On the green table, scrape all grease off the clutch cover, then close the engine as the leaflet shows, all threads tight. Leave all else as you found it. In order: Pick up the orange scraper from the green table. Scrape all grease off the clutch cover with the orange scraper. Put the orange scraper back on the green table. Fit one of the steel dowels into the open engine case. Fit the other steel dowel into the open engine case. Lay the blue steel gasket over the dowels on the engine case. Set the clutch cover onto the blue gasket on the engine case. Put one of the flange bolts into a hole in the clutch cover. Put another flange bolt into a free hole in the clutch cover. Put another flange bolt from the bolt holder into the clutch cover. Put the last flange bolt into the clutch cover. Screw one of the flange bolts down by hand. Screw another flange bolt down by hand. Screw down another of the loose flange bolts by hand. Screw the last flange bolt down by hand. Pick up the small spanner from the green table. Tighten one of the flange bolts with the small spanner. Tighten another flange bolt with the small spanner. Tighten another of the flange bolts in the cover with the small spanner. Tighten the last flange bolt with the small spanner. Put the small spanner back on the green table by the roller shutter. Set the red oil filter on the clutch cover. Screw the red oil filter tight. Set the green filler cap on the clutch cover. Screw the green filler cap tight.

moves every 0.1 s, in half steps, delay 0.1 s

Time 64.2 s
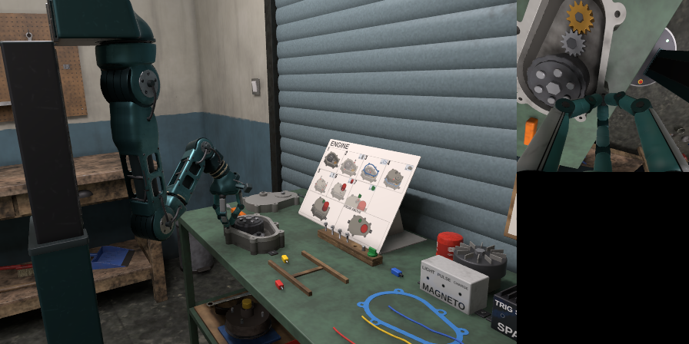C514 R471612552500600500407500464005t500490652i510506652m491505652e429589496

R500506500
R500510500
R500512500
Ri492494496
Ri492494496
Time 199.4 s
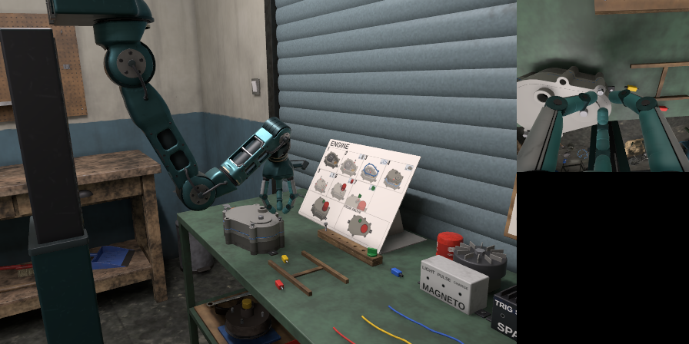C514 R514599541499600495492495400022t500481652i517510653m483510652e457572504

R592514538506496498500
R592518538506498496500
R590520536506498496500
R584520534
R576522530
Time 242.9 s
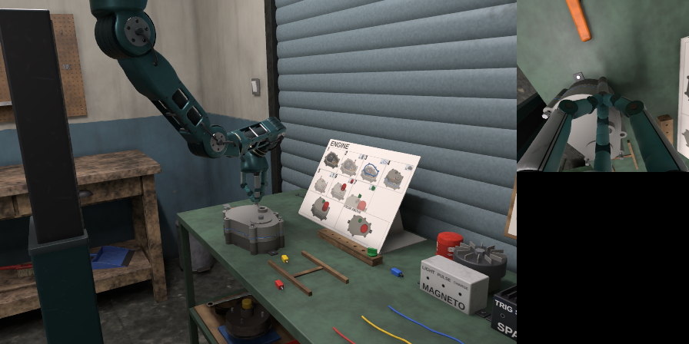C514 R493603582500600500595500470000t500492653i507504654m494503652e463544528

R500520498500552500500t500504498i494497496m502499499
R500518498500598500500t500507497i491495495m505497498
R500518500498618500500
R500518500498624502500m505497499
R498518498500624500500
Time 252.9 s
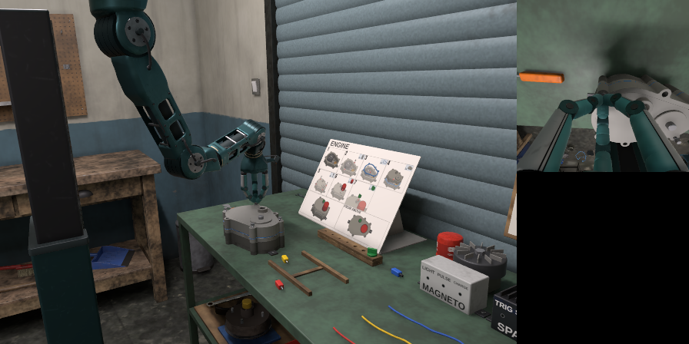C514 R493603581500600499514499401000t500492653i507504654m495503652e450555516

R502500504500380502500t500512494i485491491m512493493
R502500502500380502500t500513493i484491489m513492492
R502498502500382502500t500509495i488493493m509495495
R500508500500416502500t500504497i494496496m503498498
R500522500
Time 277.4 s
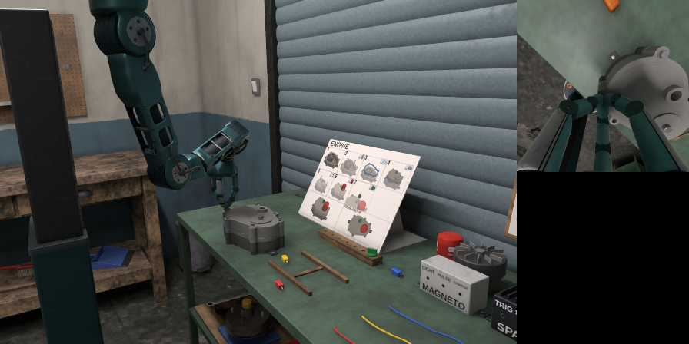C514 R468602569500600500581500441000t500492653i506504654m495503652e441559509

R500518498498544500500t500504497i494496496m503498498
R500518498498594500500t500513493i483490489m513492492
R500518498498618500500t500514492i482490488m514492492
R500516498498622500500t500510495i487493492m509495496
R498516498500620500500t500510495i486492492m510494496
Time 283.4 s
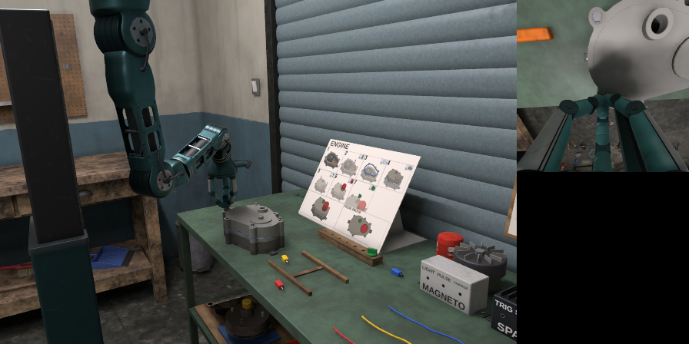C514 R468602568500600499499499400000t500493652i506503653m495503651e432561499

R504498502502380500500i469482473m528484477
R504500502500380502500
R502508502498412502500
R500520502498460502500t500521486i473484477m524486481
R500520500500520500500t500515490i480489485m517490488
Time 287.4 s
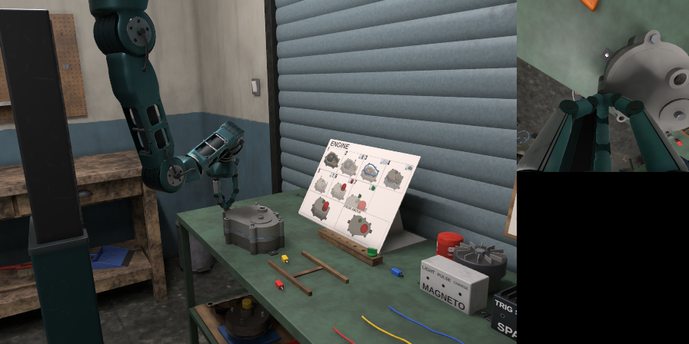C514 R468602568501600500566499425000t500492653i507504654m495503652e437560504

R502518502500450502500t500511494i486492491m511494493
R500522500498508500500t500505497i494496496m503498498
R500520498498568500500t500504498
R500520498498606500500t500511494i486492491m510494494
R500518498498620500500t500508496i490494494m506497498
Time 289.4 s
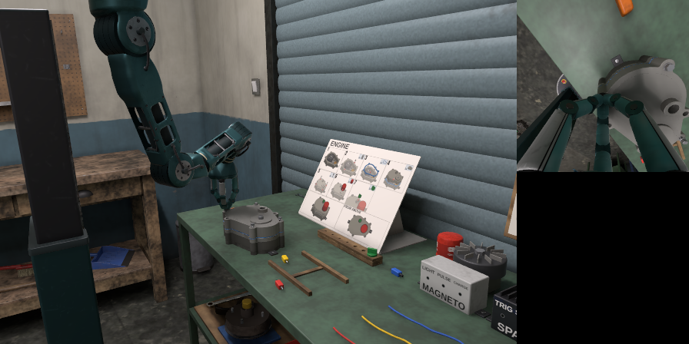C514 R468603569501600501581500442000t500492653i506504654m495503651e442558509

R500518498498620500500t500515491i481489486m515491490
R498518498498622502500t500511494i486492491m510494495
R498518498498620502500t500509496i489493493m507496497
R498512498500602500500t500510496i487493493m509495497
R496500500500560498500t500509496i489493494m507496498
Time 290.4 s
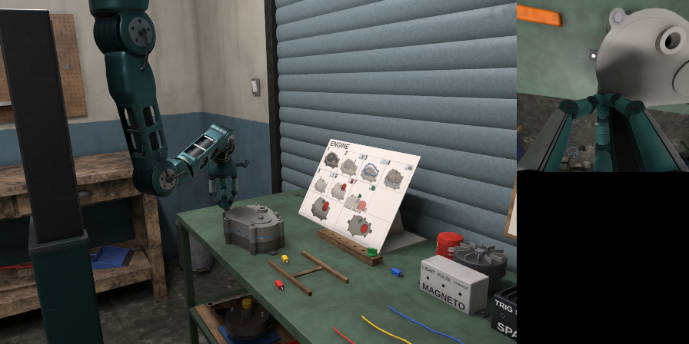C514 R468602568500600499522499403000t500492653i507504654m495503652e433561500

R502498502500380500500t500512494i485491491m512493493
R502504502500394502500t500512493i484491489m513493492
R502516502500438502500t500513493i483490489m514492492
R500524500498496502500t500510495i488493492m509495495
R500520498498558500500t500506497i492495496m505497498
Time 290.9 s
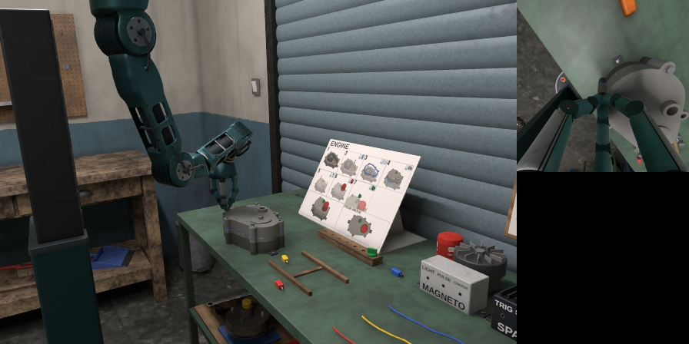C514 R468603569500600500587500450000t500493653i506504654m495503651e442558510

R500520498498600500500t500515492i481489487m516491491
R500518498498618500500t500517490i479488485m517490489
R498518498498622500500i478487484m518490488
R498518498498620500500t500518489i477487483m519489487
R498514498500608500500t500519489i476486483m520489487
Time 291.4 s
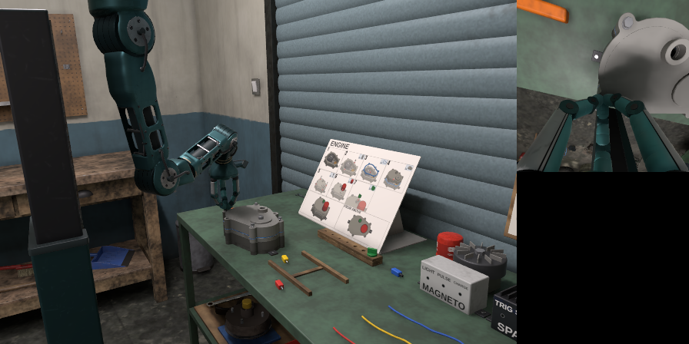C514 R469604569500600499512499401000t500493653i506504653m496503650e434561501

R496502500502564500500i475486482m521488486
R496492500500512500500t500520488i474485481m522488485
R498492500500452500500t500521487i474485479m523487483
R500494502500406500500i473484478m524486482
R502498500500384500500
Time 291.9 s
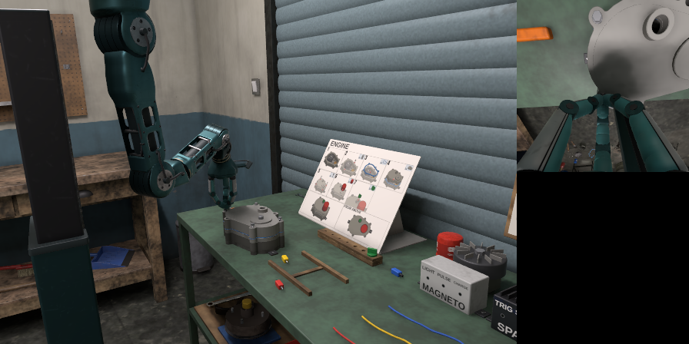C514 R468603568499600499499499400000t500493653i506503653m495503651e431561498

R502498500502380500500t500522486i472484477m524486481
R502498502502380502500t500523485i471484476m525485480
R502502502500392502500i471483475m526485479
R502514502500434502500t500524484i470483474m527484478
R500524500500488500500t500518489i477487482m520489485
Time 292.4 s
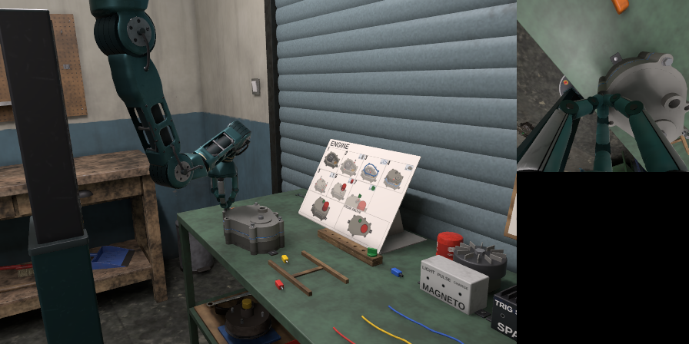C514 R468603569500600500586500450000t500493653i506503653m495503651e442558510

R500520498498552500500t500511493i485491489m512493492
R500518498498598500500t500515491i480489486m517490489
R498518498498618500500t500517490i479488484m518490488
R498518498498622500500i478487484m519489488
R498518498498620502500t500518489i477486483m520489487
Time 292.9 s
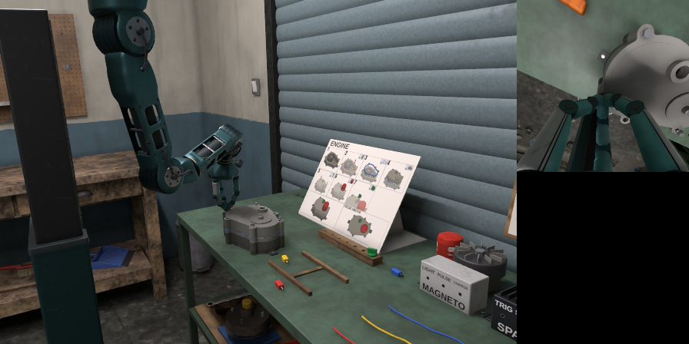C514 R469604569501600500535500406000t500493653i506503653m496503650e436560503

R498518498500610500500t500520489i475486482m521488486
R496516500500570500500t500520488i474485481m522487485
Rt500521487i474485479m523487484
R496516500500506500500t500522486i473484478m524486482
Ri472484477
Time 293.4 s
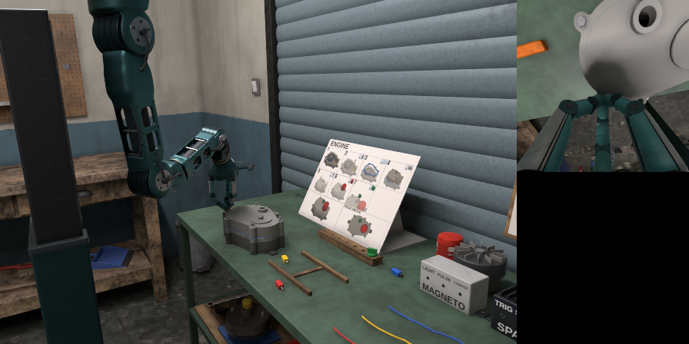C514 R469604568500600500473500404000t500493653i506503653m496503650e430561497

Rt500523485i471483476m525485481
R496514502t500524484i470483475m526485479
R496502500t500525484i469482474m527484479
R496492500498494502500t500525483i469482473m527484478
R498490502498452502500
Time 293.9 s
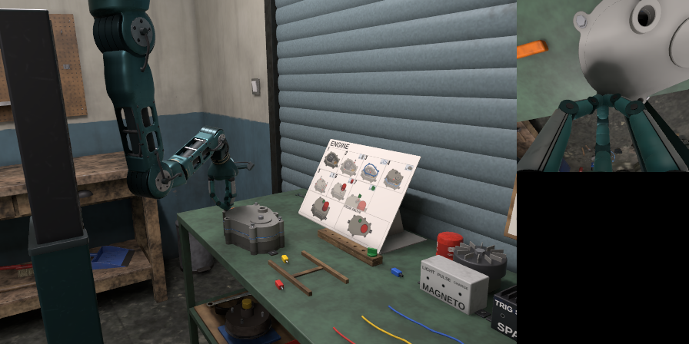C514 R468603568500600500474500404000t500493653i506503653m495503651e430561497

R500492502500408500500
R502496500502386500500t500524485i470483475m527485479
R502500500502380502500t500525484i469482474m527484478
R502500502500380502500t500525483i469482473m528484477
R502502502500388502500
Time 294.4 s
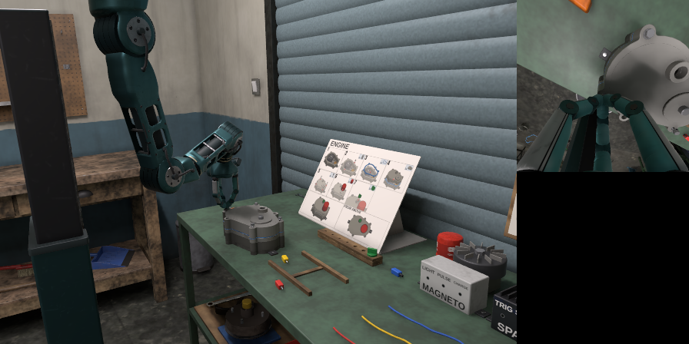C514 R468602568500600500559500419000t500493653i506503653m495503651e437560503

R500514502500430502500
R500524500500482500500t500522485i472484476m525486480
R500518498498544500500t500516490i479488484m518490487
R500518498498594500500t500523485i471484476m525486480
R500518498498618500500t500524483i470482473m527485478
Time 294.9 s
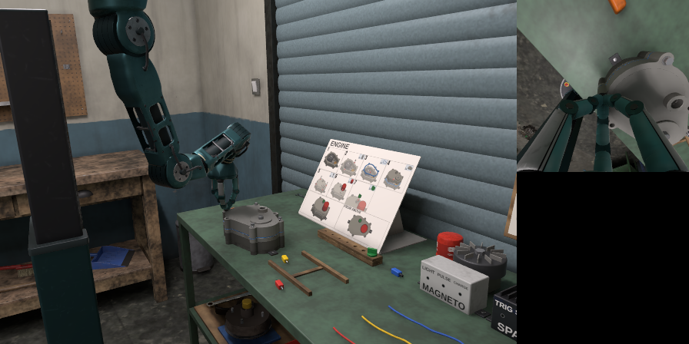C514 R469604569500600500573500432000t500493653i506503653m496503650e441559508

R498518498498622500500
R498516498498620500500
R498516498500612500500t500525484i469482474
R496504498500574500500
R496492500500526500500
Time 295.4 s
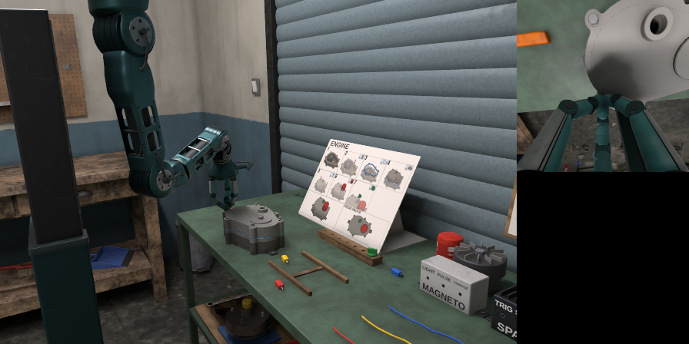C514 R469604568500600500479500402000t500493652i506503653m496503650e431561498

R498490500500464500500m528484478
R500492502500412500500i469482473
R500496500502386500500t500524485i470483475m527485479
R502498500502380502500t500525483i469482473m527484477
R502500502500380502500m528484477
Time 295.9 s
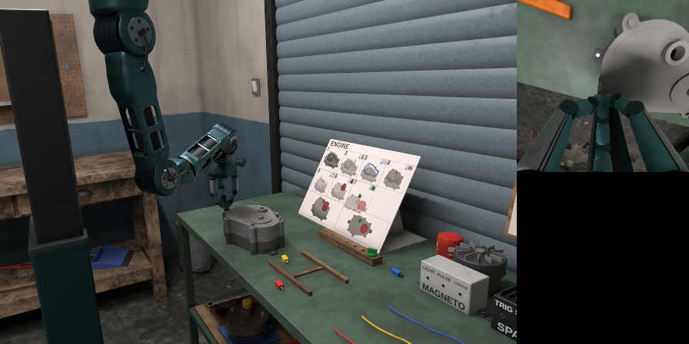C514 R468602568500600499537499407000t500493653i506503653m495503651e434561501

R502502504500386502500
R502512502500424502500
R502524500500476500500t500520487i475485479m522487483
R500520498498540500500t500513492i482490487m515492490
R500518496498592500500t500519488i476486481m521488485
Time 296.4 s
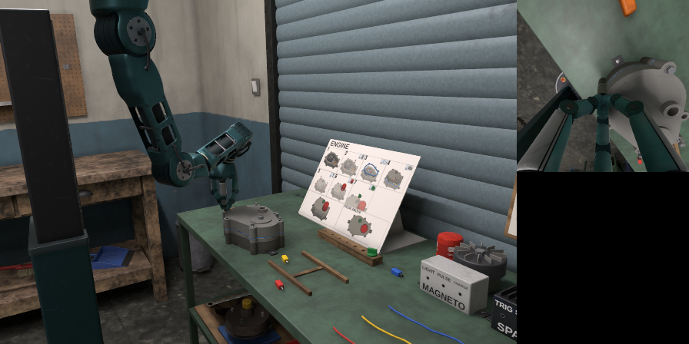C514 R469604569500600501585500447000t500493653i506503653m496503650e442558510

R498518498498616500500t500524484i470483474m526485479
R498516498498622500500t500521487i474485479m522487484
R498516498498620500500t500517490i478488484m517490489
R496516498500614500500t500516491i479488486m517490490
R496504498500578500500t500512494i484491490m512493494
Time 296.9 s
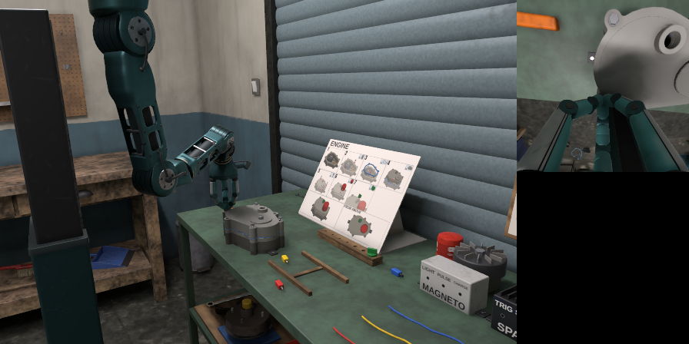C514 R469604569500600499497499400000t500493653i506503653m496502650e433561500

R496492500500530500500t500508496i489494494m507496498
R498490502500468500500t500508496i490494494m507496497
R500494502500416500500t500509496i488493493m508495496
R502496500502388500500t500510495i487493492m510494495
R502498500502380500500t500511494i486492491m511494494
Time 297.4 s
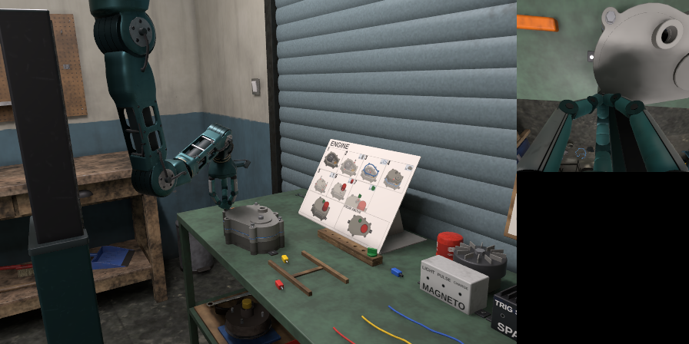C514 R468603568500600499514499401000t500492653i507504654m495503652e432561499

R502498500500380500500t500512494i485491491m512493493
R502500502500384502500t500513493i484491489m513493492
R502512502500420502500i483490489m514492491
R500524502t500509495i488493493m508495495
R500520498498534500500t500504497i494496496m503498498
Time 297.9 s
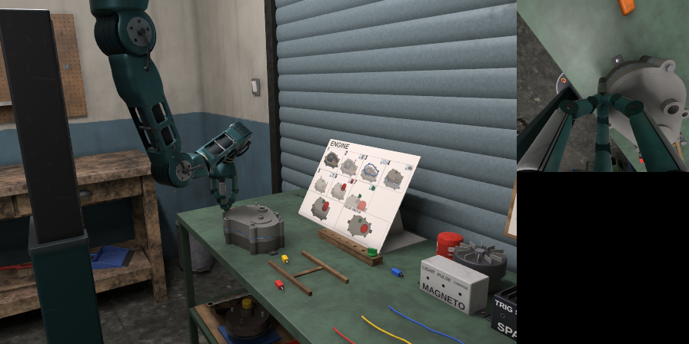C514 R468604569500600500587500450000t500492653i506504654m495503651e442558509

R500518498498588500500t500511494i485492491m511494494
R500518498498616500500
R498518498498622500500t500508496i490494494m506497498
R498516498498620500500
R498516498500616500500
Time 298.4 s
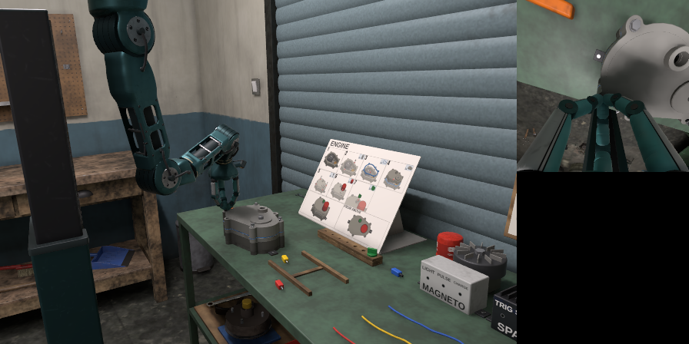C514 R469604569500600499520499402000t500492653i507504654m496503650e435561502

R498506500502584500500
R498494500
R498490500500474500500
R500492500500420500500t500508496i489494494m507496497
R500496500500390500500t500509496i488493493m509495496
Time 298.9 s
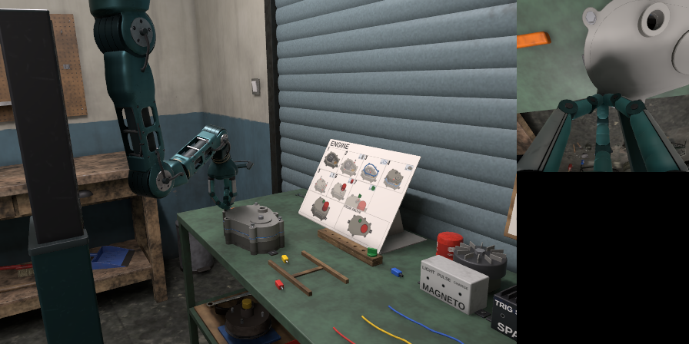C514 R468603568499600499491499400000t500492653i507504654m495503651e431561497

R502498502500382500500t500510495i487492492m510494495
R504498502502380500500t500511495i486492491m511494494
R502500502500380502500t500512494i485491490m512493493
R500510502500416502500t500513493i484491489m513493492
R500522502500466502500
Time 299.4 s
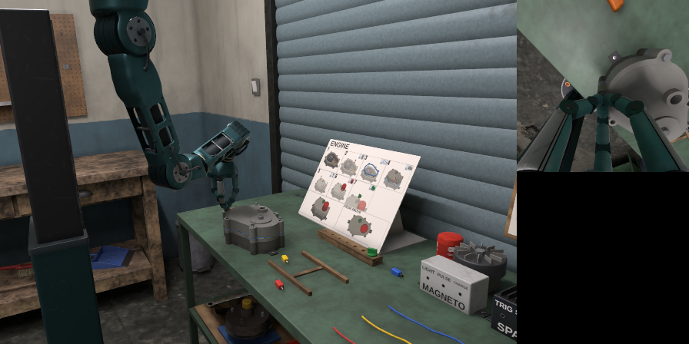C514 R468603569500600500583500444000t500492653i507504654m495503652e441559508

R500522498498528500500t500505497i493496496m504498498
R500518498498582500500i492496496
R500518498498612500500t500511494i485492491m511494494
R500518498498622500500t500508496i490494494m506497498
R498518498498622500500
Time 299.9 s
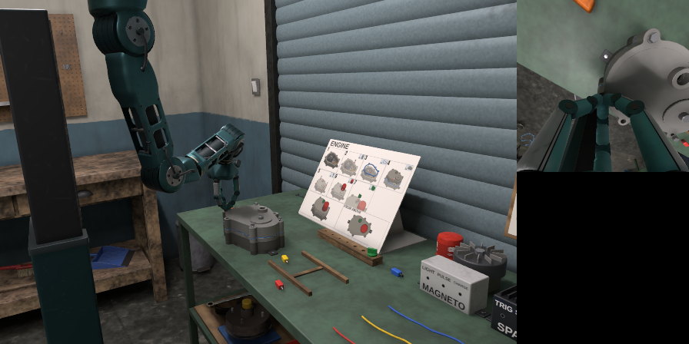C514 R469604569500600500543500410000t500492653i507504653m496503650e437560504

R498518498498618500500
R498508498500588500500
R498496500500540500500
R498486500500494500500
R500476502502458498500t500509496i489494494m508496496
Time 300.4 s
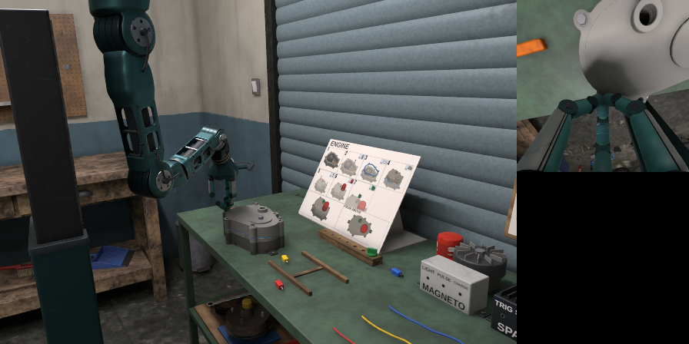C514 R468603568499600499475499403000t500492653i507504653m495503652e431561497

R500472500502438500500i488493493m509495495
R502472500500432500500t500510495i487492492m510494494
R502474500500430500500t500511495i486492492m511494494
R502476502500432500500t500512494i485491491m512493493
R502482502500450500500t500513493i484491490m513492492
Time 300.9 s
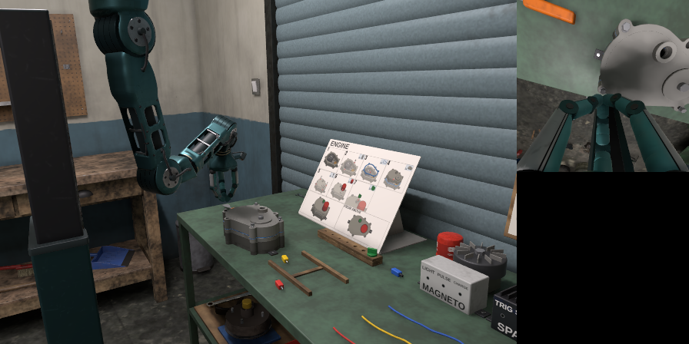C514 R468596568500600500532500405000t500492653i507504654m495503652e435561502

R502492502500476502500i483490489m514492492
Rt500506496i492495495m505497497
Rt500504497i494497496m503498498
hold
R500500500
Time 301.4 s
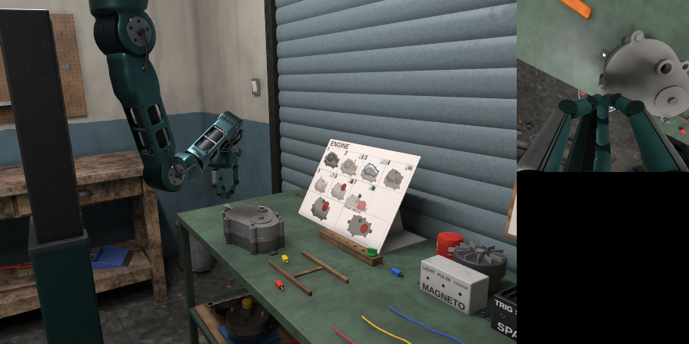C514 R469594569500600500548500412000t500492653i507504654m494503652e438560505

hold
hold
R500508500500486500500t500504498
R500516498500470500500m503498499
R500520500500462500500i494497497
R500520500500462500500
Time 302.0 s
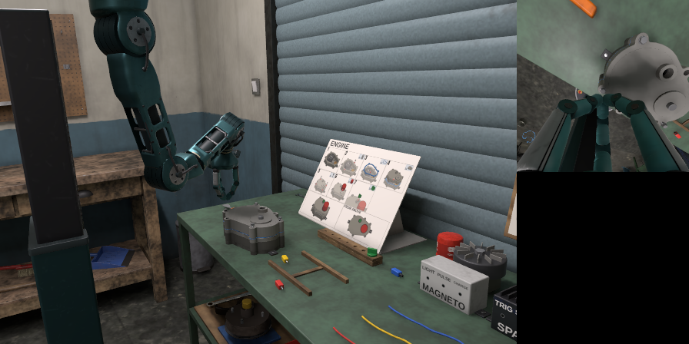C514 R469596569500600500557500418000t500492653i507504653m494503652e439560506

R500520500498464500500m503498498
R500518500500464500500
R498518500500462500500
R500520498500466500500
R500524500500478500500
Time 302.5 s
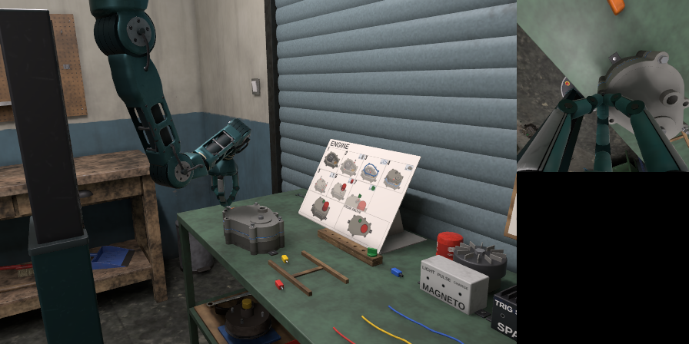C514 R468601569500600500582500442000t500492653i507504653m494504652e442559509

R500524500500500500500
R500518500500550498500i495497497
R500518498498596498500t500513493i484491489m513493493
R500516500498616500500t500515492i481489487m515491491
R500516500500620500500t500511494i486492491m510494495
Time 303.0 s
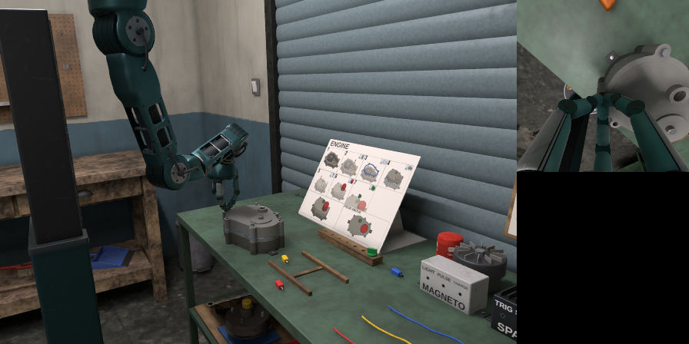C514 R469604568501600499556499417000t500492652i506504653m495503650e437560504

R498516500502620500500t500509496i488493493m509495497
R498514500502612500500t500507497i490494495m507496498
R498504502502574500500i491495495m506497499
R498494502500526500500
R500494502498462500500
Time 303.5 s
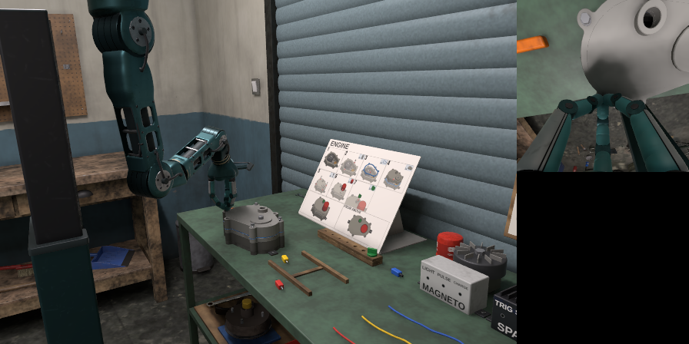C514 R469604568500600500475500403000t500492653i507504653m495503651e430561497

R500496500500410500500t500509496i489494494m508495496
R500496500500386500500i488493493m509495495
R502496500500382500500t500510495i487492492m510494494
R502498502500380502500t500511494i486492491m511494493
R502502502500386502500t500512494i485491491m512493493
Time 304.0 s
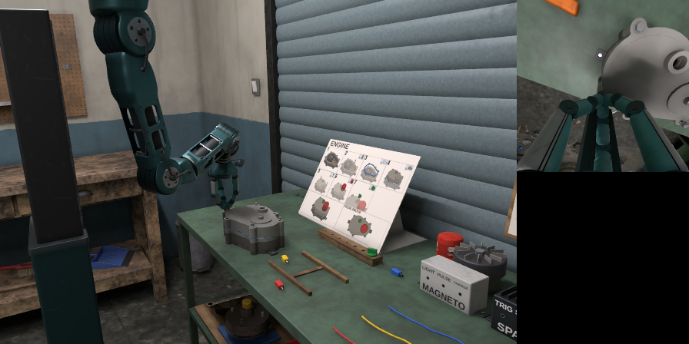C514 R468603568501600499547498412000t500492653i507504653m495503652e436560503

R502510502500426502500t500513493i484491490m513492492
R500520500500476502500t500507497i490494495m507496497
R500518498498538500500t500508496i490494494m507496497
R500518498498592500500t500515492i481489487m515491491
R498518498498616500500t500511494i486492491m510494495
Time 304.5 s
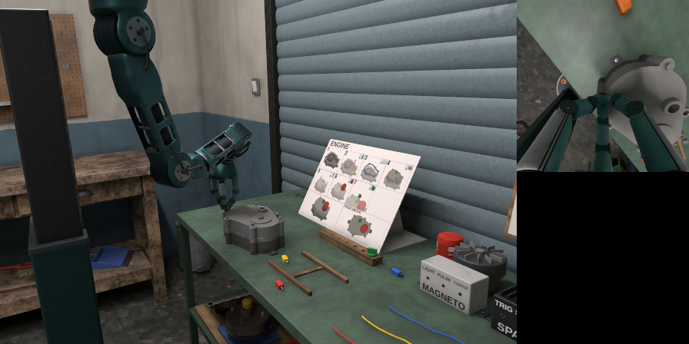C514 R469604569501600500580499440000t500492653i507504654m495503651e441559508

R498518500500622500500t500508496i490494494m506496498
R498518500500620500500
R498516500500614500500
R498506500500578500500
R498494502500534498500
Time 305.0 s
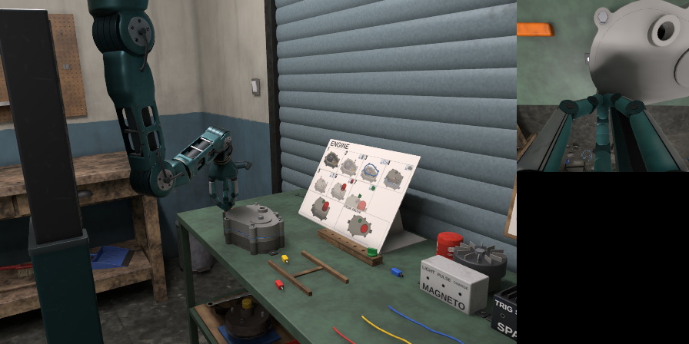C514 R469604568500600499487499401000t500492653i507504654m495503651e431561498

R498492502t500508496
Rt500509496i489494494m508495496
R500498498502502500500t500509495i488493493m509495495
Rt500510495i487492492m510494494
R500498500t500511494i486492491m511493493
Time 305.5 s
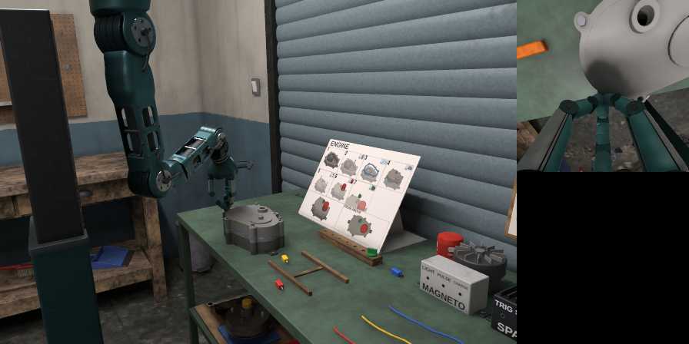C514 R468603568500600500472500404000t500492653i507504654m495503652e430561497

R500484502t500512493i485491490m512493492
R502468500t500513493i483490489m513492492
R517462479500494502500t500508496i489494494m508495496
R536464450500486504500t500504497i494496496m503498498
R549474428500486504500
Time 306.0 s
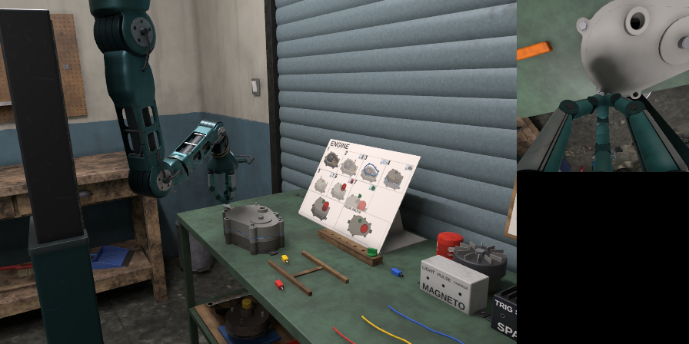C514 R470597567500600500473500404000t500493653i506504654m495503652e431561498

R556484415498490502500
R556492411496494500500t500505498
R554498411496494498500
R550500415496494498500i494497496
R544502422498492498500
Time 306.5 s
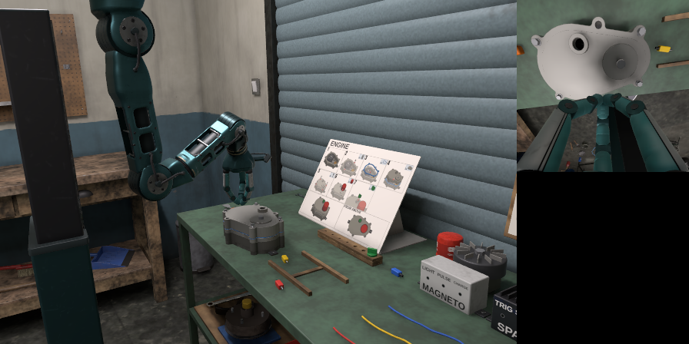C514 R485593542499600499483499401000t500492653i507504654m494503652e431562494

R533506438502490498500m503498498
R520510459504490500500
R509508480502492500500
hold
R500500500t500504498
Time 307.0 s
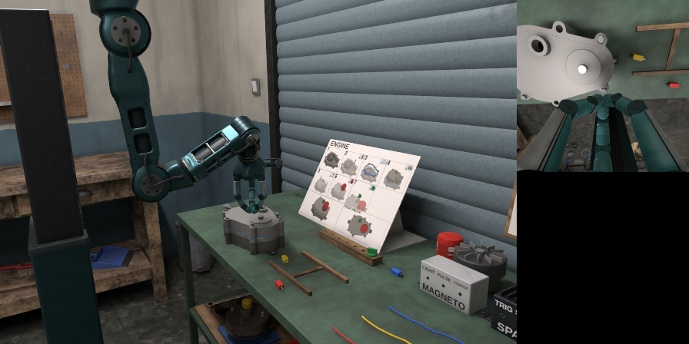C514 R491595530500600501491501400000t500492653i507504653m494504652e431562493

hold
hold
hold
hold
hold
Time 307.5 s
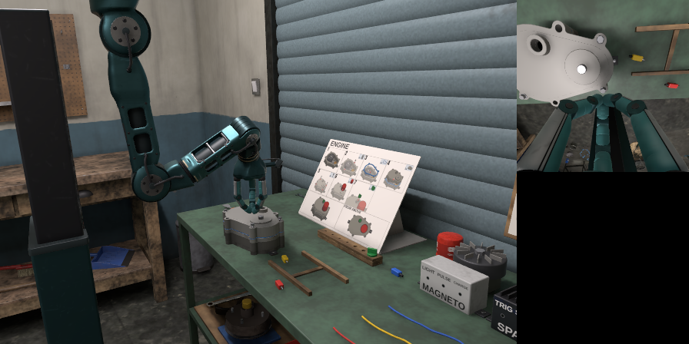C514 R491594530500600501491501400000t500492653i507504653m494504652e431562493

R500506500500488500500
R500512500500474500500
R500514500500470500500i495497497
R500512500500470500500
R500512500500470500500
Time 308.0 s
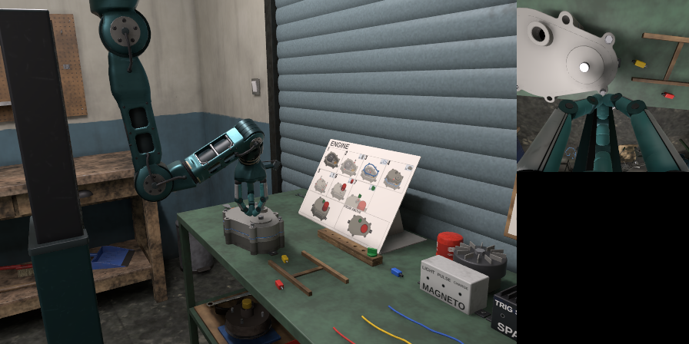C514 R491597530500600500508500400000t500492653i507504653m494504652e433561493

R500514500498470500500
R500514500498470500500
R500512500500470500500
R500512500500470500500
R500514500500472500500
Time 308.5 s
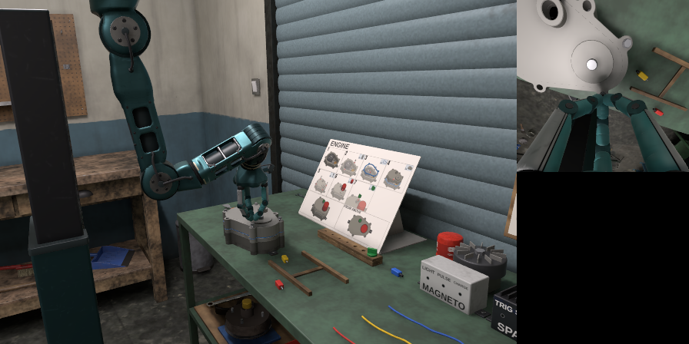C514 R491601530500600500538500408000t500492653i507504653m494504652e437561495

R500520500500482500500
R500524500500502500500
R500516500500548500500
R500514500500594500500t500507496i490494494m507496496
R500514502500618502500i491495495m507496497
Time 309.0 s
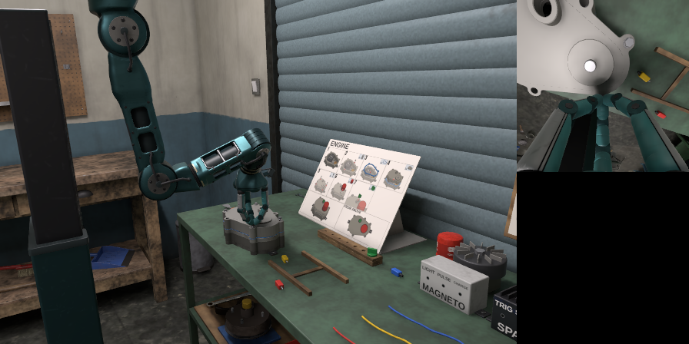C514 R491603530501600500523500403000t500492653i507504653m493504651e436561494

R500514502500622500500
R500512502500618500500
R500512502500610500500t500507497i491495495
R502502502500574498500
R502492502500528498500
